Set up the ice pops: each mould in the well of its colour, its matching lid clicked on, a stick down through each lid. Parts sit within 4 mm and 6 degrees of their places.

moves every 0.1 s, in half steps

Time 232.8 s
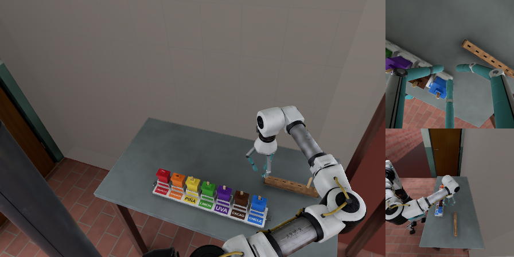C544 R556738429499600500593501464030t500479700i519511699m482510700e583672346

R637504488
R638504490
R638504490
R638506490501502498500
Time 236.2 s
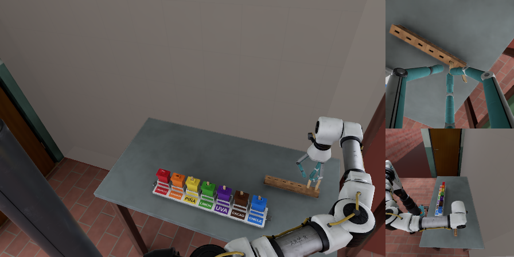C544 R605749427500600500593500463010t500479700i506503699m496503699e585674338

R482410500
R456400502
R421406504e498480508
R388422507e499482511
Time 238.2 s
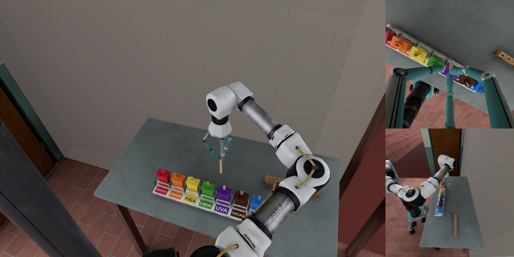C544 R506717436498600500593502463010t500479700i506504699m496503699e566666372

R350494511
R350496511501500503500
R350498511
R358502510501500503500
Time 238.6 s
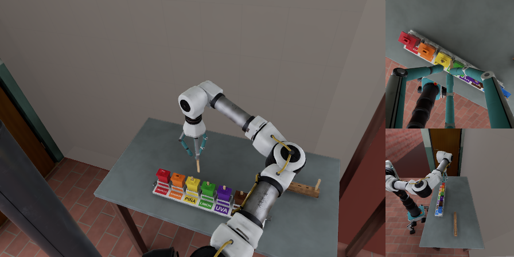C544 R482717438497600500593503463010t500479700i506504699m496503699e552664384

R369508509
R391514507501500503500
R417520504
R447518502
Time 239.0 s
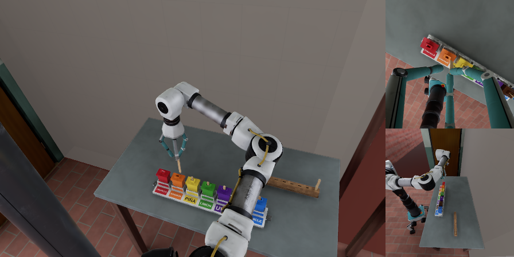C544 R463719439496600500593504463010t500479700i506504699m496503699e539665393

R473512500
hold
hold
hold
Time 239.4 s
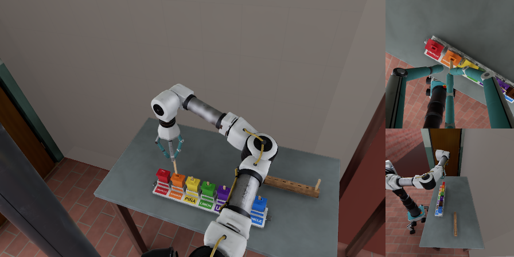C544 R460721440496600500593504463010t500479700i506504699m496503699e537666394

R496508498501494498500
R496520498503490495500
R496528498501490494500
R496532498
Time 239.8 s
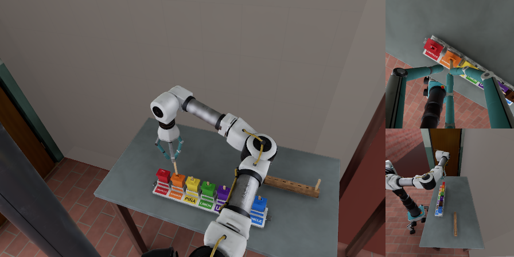C544 R460723440497600501594503467010t500479700i506504699m496503699e537666394

R496534498
R497538496
R497550496
R499562497
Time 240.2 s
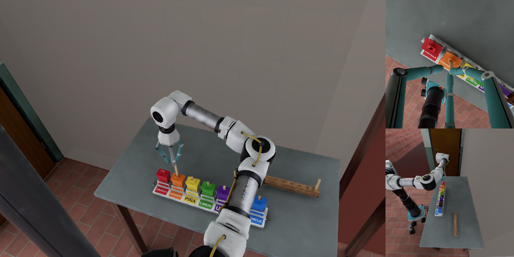C544 R460729440498600500595502468009t500479700i505503699m496503699e536669394

R498570499
R499570497
R498562499
R499552497
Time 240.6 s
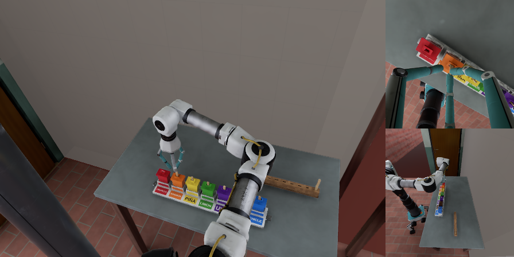C544 R460740440498600500595502468009t500479700i506503699m496503699e537674394

R498534499
hold
hold
hold
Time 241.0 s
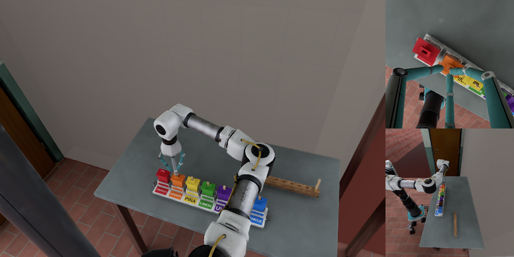C544 R460744440498600500595502468009t500479700i506503699m496503699e537676394

R499500497
hold
R499502497
R499506497
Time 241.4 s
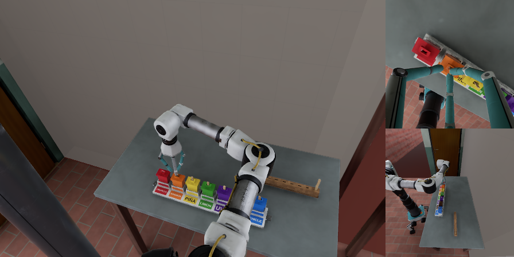C544 R460744440498600500595502468009t500479700i506503699m496503699e537676394

R499510497
R499514497
R497514496
R497512496
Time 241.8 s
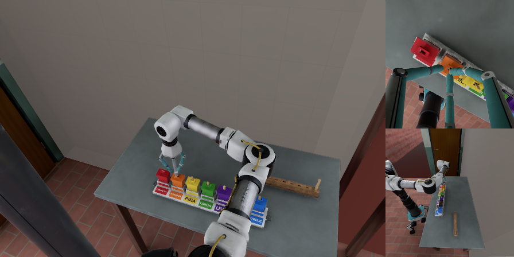C544 R460747440498600500595502468009t500479700i506503699m496503699e537677394

R497510496
R499508497
hold
hold
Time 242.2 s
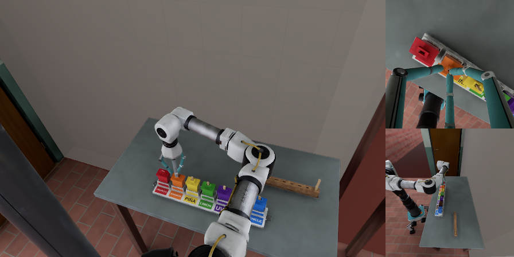C544 R460748440498600501595502468009t500479700i505503699m496503699e538678394

hold
Ri494500498m506500498
R499498497i500500501m500500501
R499480497t500499500i501500500m499501500
R505462494t500498500i501501500m499501500
R538454484t500497500i501502499m499501499
R573464472501500498500t500497500i502502500m498502500e564480463
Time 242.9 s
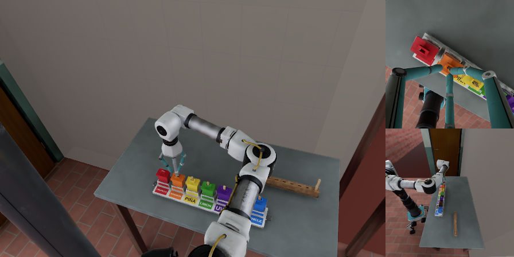C544 R461744439498600500595502468013t500476700i507504699m494504699e539676393

R600488464t500496500i510506500m490506500e586488447
R602508463499500497500t500498500i510505501m489506501
R574528471t500501500
R540536483t500504500
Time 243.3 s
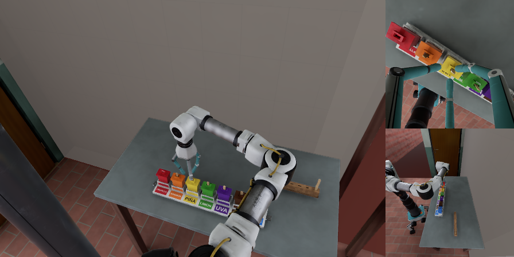C544 R477744434499600501595501468031t500474700i517510700m483510699e552675385

R515530492t500504500i501501500
R505518496499500497500t500503500m499501500
R505504496
R506498492
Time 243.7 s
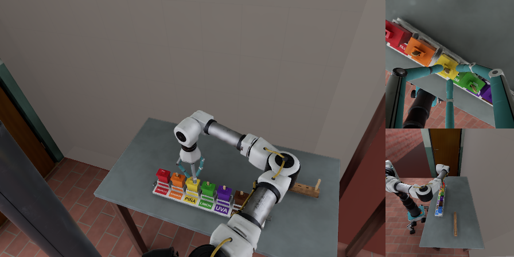C544 R480748433500600500595500468030t500478700i518511700m482511700e554677384

R508498493
R508496493
R508498493
R505498494
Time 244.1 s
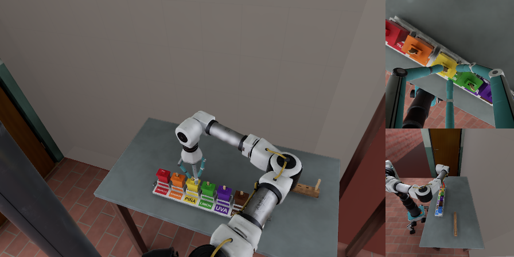C544 R481748432500600500595500468030t500478700i518511700m482511700e555677383

hold
hold
hold
R502496496
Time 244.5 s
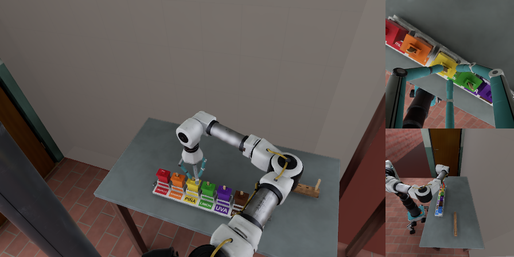C544 R482748432500600500595500468030t500478700i518511700m482511700e555677382

R505496494t500501500
hold
R505498496
hold
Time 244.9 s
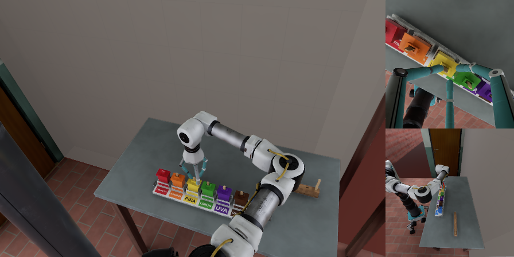C544 R483748431500600500595500468030t500479700i518511700m482511700e556677381

hold
hold
hold
hold
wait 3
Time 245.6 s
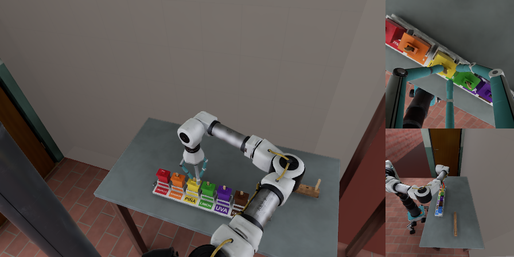C544 R483748431500600500595500468030t500479700i518511700m482511700e556677381

hold
R500498496
hold
hold
hold
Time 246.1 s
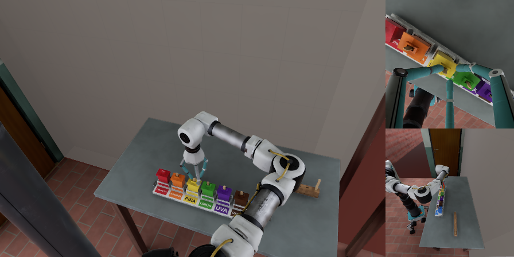C544 R483748431500600500595500468030t500479700i518511700m482511700e557677381

hold
R499496497
hold
hold
Rt500500499
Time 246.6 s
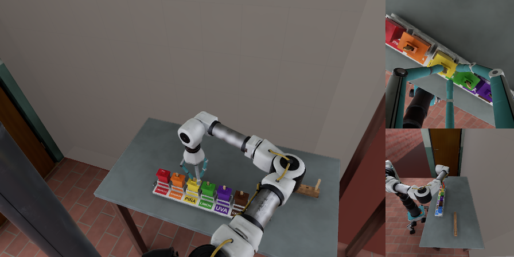C544 R484748431500600500595500468030t500478700i518511700m482511700e557677381

R494498499
R490498502
R485498503
R484498505
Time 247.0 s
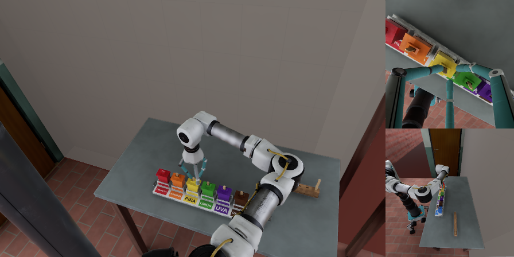C544 R482748432500600500595500468030t500478699i518511700m482511700e556677382

R485494503t500500501
R487488504
R490474502
R491464500
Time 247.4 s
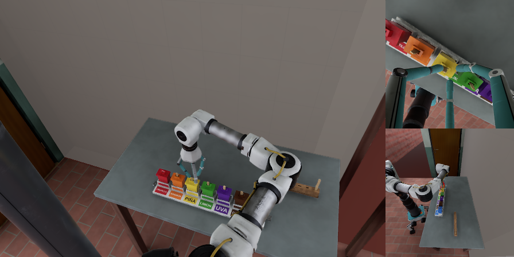C544 R481746433500600500595500468030t500478700i518511700m482511700e554676383

R494468499
hold
hold
hold
hold
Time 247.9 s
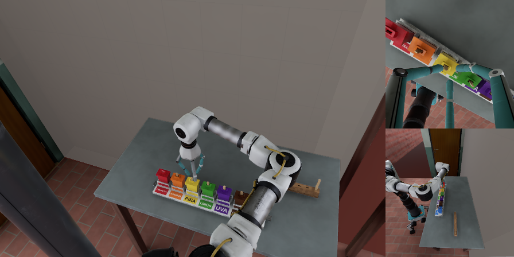C544 R480743433500600500595500468030t500478700i518511700m482511700e554675384

R509486496
R525474495
R555468494
R585470492500502500500
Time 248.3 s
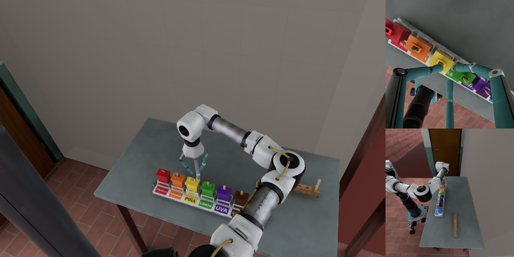C544 R485740432500600500595500468030t500478700i518511700m482511700e556674382

R611478490
R628482487
R635488487
R639490488500502500500
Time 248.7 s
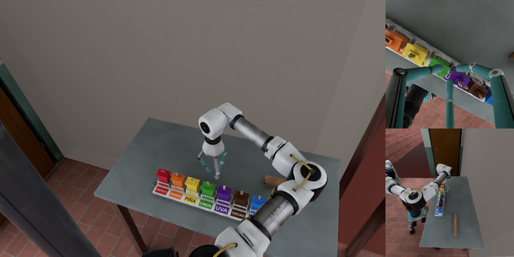C544 R506737431500600500594500467030t500478700i518511700m482511700e568673370

R639494488e561494417
R639494488501502498500e558492415
R637496488
R637498488
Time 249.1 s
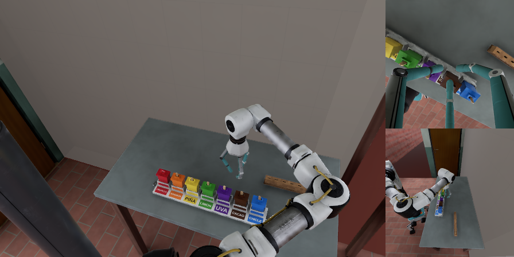C544 R529737429500600500594500466030t500478700i518511700m482511700e577672357

R637498488500502500500
R639498488
R638500486
R637500488501502498500
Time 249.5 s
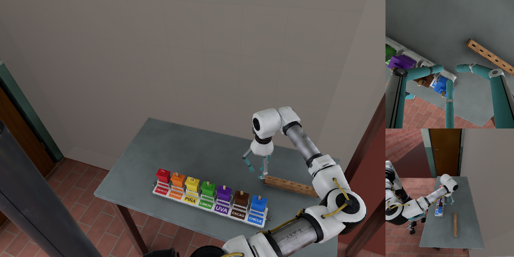C544 R552737428499600500594501465030t500478700i518511700m482511700e583672345

R637502488
R639504488e515494458
R639504488
R640504487501502498500
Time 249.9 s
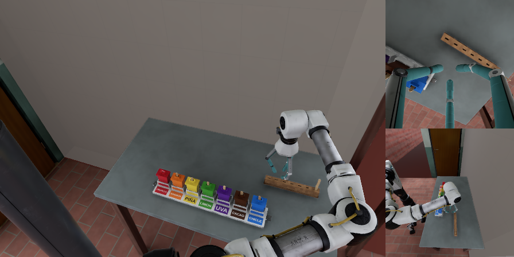C544 R575738426500600500594500465030t500478700i518511700m482511700e586672338

R638506486
R637506488
R636508489
R633510487501502498500
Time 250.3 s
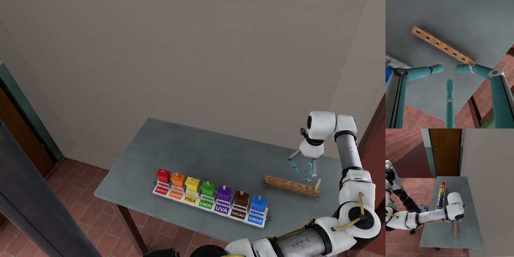C544 R598740425500600500593501464030t500478700i518511700m482511700e586672335

R615520487
R590532490
R556542493
R526544498
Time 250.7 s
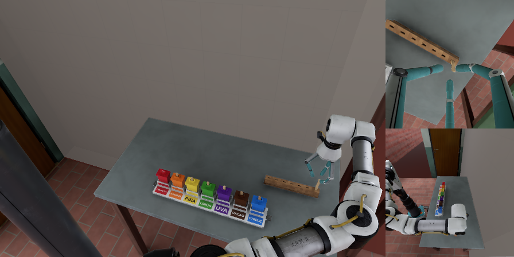C544 R612746423500600500593500463030t500478700i518511700m482511700e586673336

R506534497
R497522496
hold
hold
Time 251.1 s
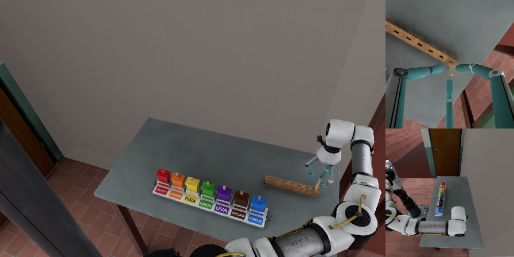C544 R613750423500600501593500463030t500478700i518511700m482511700e586674336

R496498498
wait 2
Ri494496500m506496500
hold
Ri494496500m506496500
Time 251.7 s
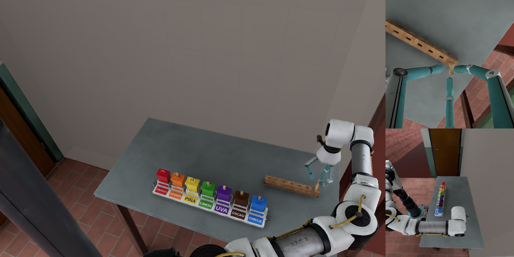C544 R613750423500600501593500463022t500478700i513507700m487508700e586674336

Ri493496499m507496499
Ri493496499m507496499
Ri493496498m507496498
Rm505497499
